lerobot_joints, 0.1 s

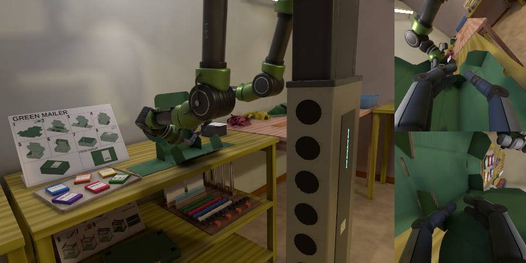R joints 5 11 81 15 -90 -89, 544 -119 98, 9 81 -58, 5 58 81, 13, tips 0 -15 145, 12 14 146, -12 14 146. L joints -2 -1 85 46 -100 -64, 428 -2 130, 9 -98 -16, -54 8 -84, 13, tips 0 16 145, 12 -14 146, -12 -14 146. Torso joints 754. Base. Camera -368 765 373, 69 -69 -21, -72 -70 -7
{"right_j1.pos": 4.9, "right_j2.pos": 10.8, "right_j3.pos": 80.5, "right_j4.pos": 14.5, "right_j5.pos": -90.5, "right_j6.pos": -89.2, "right_grip.pos": 10, "right_thumb_x.pos": 0.0, "right_thumb_y.pos": -15.4, "right_thumb_z.pos": 145.0, "right_index_x.pos": 11.5, "right_index_y.pos": 14.3, "right_index_z.pos": 146.3, "right_middle_x.pos": -11.5, "right_middle_y.pos": 14.3, "right_middle_z.pos": 146.3, "left_j1.pos": -1.6, "left_j2.pos": -1.2, "left_j3.pos": 84.7, "left_j4.pos": 46.0, "left_j5.pos": -100.3, "left_j6.pos": -64.1, "left_grip.pos": 11, "left_thumb_x.pos": 0.0, "left_thumb_y.pos": 16.3, "left_thumb_z.pos": 145.5, "left_index_x.pos": 11.5, "left_index_y.pos": -14.2, "left_index_z.pos": 146.4, "left_middle_x.pos": -11.5, "left_middle_y.pos": -14.2, "left_middle_z.pos": 146.4, "t1.pos": 754.3, "forward.pos": 0.0, "left.pos": 0.0, "turn_left.pos": 0.0}

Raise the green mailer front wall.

{"right_j1.pos": 5.3, "right_j2.pos": 10.8, "right_j3.pos": 78.5, "right_j4.pos": 15.3, "right_j5.pos": -89.2, "right_j6.pos": -89.8, "right_grip.pos": 29, "right_thumb_x.pos": 0.0, "right_thumb_y.pos": -38.4, "right_thumb_z.pos": 148.3, "right_index_x.pos": 11.5, "right_index_y.pos": 14.6, "right_index_z.pos": 146.4, "right_middle_x.pos": -11.5, "right_middle_y.pos": 14.6, "right_middle_z.pos": 146.4, "left_j1.pos": 8.5, "left_j2.pos": -2.8, "left_j3.pos": 80.2, "left_j4.pos": 55.3, "left_j5.pos": -106.2, "left_j6.pos": -63.5, "left_grip.pos": 10, "left_thumb_x.pos": 0.0, "left_thumb_y.pos": 15.9, "left_thumb_z.pos": 145.5, "left_index_x.pos": 11.5, "left_index_y.pos": -14.1, "left_index_z.pos": 146.3, "left_middle_x.pos": -11.5, "left_middle_y.pos": -14.1, "left_middle_z.pos": 146.3, "t1.pos": 753.5, "forward.pos": -0.1, "left.pos": 0.1, "turn_left.pos": 0.0}
